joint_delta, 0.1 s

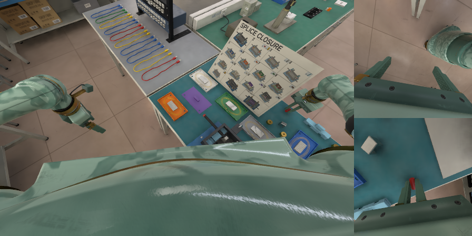R joints 32 60 -35 36 100 -79 -121, 351 -677 17, 2 0 -100, 95 31 2, 12. L joints 48 73 -65 127 98 -97 32, 331 326 145, 0 -1 -100, -76 -65 0, 110. Torso joints 401. Base. Camera 104 -6 614, 40 -4 -92, -10 -99 0

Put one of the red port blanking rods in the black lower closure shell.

R483520504534512493519488 L500501500501500501500500 B500500500
